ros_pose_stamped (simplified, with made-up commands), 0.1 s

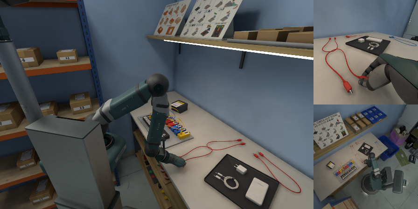R 240 -385 15, 58 -19 -79, -33 -94 -1, 1, tips 16 36 124, 16 59 125, 7 45 63. Base. Camera -438 -438 742, 86 25 -45, 26 -96 -3
pose: {position: {x: 0.2402, y: -0.3847, z: 0.0147}, orientation: {x: 0.933, y: -0.159, z: 0.318, w: 0.047}}
gripper: {position: 0.0009}
thumb: {thumb_x: 0.0159, thumb_y: 0.0359, thumb_z: 0.1239}
index: {index_x: 0.0157, index_y: 0.0587, index_z: 0.1254}
middle: {middle_x: 0.0068, middle_y: 0.0449, middle_z: 0.0628}
base: {forward: 0.0000, left: 0.0000, turn_left: 0.000}

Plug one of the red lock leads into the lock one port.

pose: {position: {x: 0.2390, y: -0.3837, z: 0.0146}, orientation: {x: 0.955, y: -0.127, z: 0.268, w: 0.029}}
gripper: {position: 0.0000}
thumb: {thumb_x: 0.0170, thumb_y: 0.0507, thumb_z: 0.1190}
index: {index_x: 0.0189, index_y: 0.0430, index_z: 0.1195}
middle: {middle_x: 0.0068, middle_y: 0.0450, middle_z: 0.0628}
